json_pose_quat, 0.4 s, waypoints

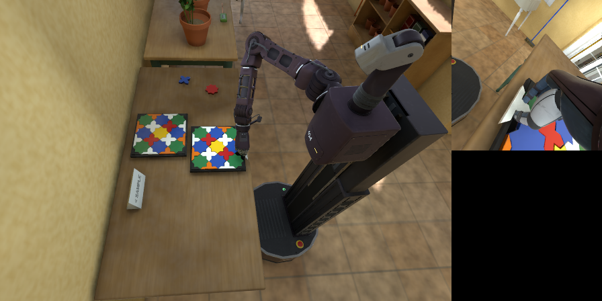R 300 -162 40, 0 0 -100, 9 100 0, 9, tips 13 24 104, 13 53 105, 6 37 53, -9 36 47, -18 35 43. Base. Camera 522 396 979, -13 -52 -85, -99 14 6
{"arm": {"position": [0.300, -0.162, 0.040], "rotation": [0.001, 0.044, 0.999, 0.001], "gripper": 0.009, "thumb": [0.013, 0.024, 0.104], "index": [0.013, 0.053, 0.105], "middle": [0.006, 0.037, 0.053], "ring": [-0.009, 0.036, 0.047], "little": [-0.018, 0.035, 0.043]}, "base": [0.000, 0.000, 0.000]}

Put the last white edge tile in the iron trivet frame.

{"arm": {"position": [0.306, -0.161, 0.040], "rotation": [0.001, 0.040, 0.999, 0.002], "gripper": 0.000, "thumb": [0.014, 0.033, 0.102], "index": [0.014, 0.045, 0.102], "little": [-0.018, 0.034, 0.043]}}
